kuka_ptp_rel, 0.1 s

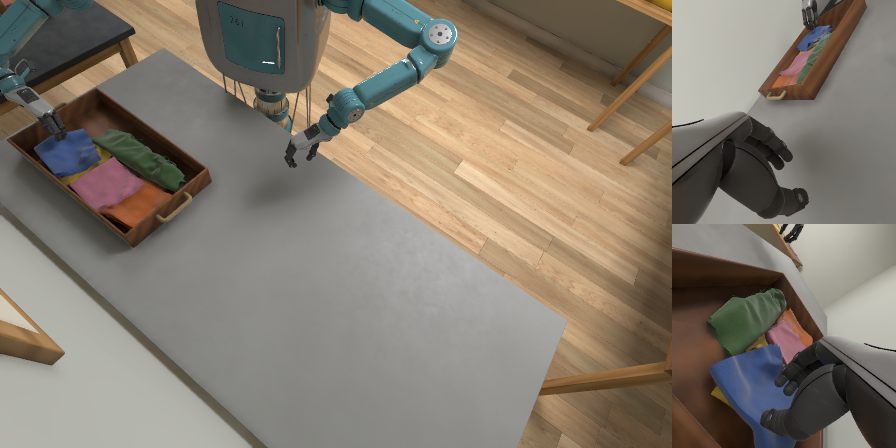R joints 77 53 -104 30 -20 71 59, 529 -484 872, 22 7 -97, 29 95 14, 31, tips 15 24 124, 21 70 125, 4 69 125. L joints 93 75 -111 121 78 -28 -1, 421 244 927, 5 -7 -100, -64 76 -9, 36, tips 15 -21 124, 21 -72 126, 4 -72 125. Torso joints 330. Base. Camera 1082 410 1792, -49 -1 -87, -24 96 12

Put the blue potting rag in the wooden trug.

R: PTP_REL {A1 3.33, A2 3.40, A3 -1.43, A4 7.09, A5 -2.51, A6 -2.97, A7 4.13}
R: GRIP(40.1)
R: SET_thumb({thumb_x 0.0, thumb_y -3.7, thumb_z -0.1})
R: SET_index({index_x 0.0, index_y 4.2, index_z 0.0})
R: SET_middle({middle_x -0.3, middle_y 4.0, middle_z 0.0})
L: GRIP(36.5)
